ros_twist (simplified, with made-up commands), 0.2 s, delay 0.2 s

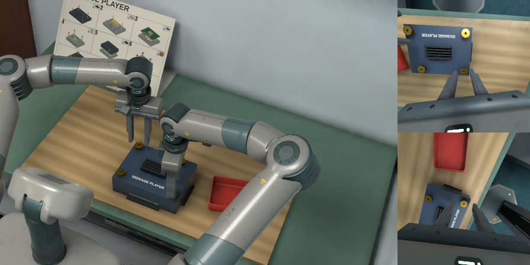R 501 -81 917, 0 0 -100, -97 -22 0, 54. L 614 87 916, 0 0 -100, -21 98 0, 38. Base. Camera -455 -482 2214, 65 23 -72, 40 -91 7

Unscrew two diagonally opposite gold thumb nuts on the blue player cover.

right_twist: {linear: {x: 0.000, y: 0.000, z: -0.069}, angular: {x: 0.00, y: 0.00, z: 0.00}}
right_gripper: {position: 0.032}
left_twist: {linear: {x: 0.000, y: 0.000, z: -0.067}, angular: {x: 0.00, y: 0.00, z: 0.00}}
left_gripper: {position: 0.038}
cmd_vel: {linear: {x: 0.000, y: 0.000}, angular: {z: 0.00}}
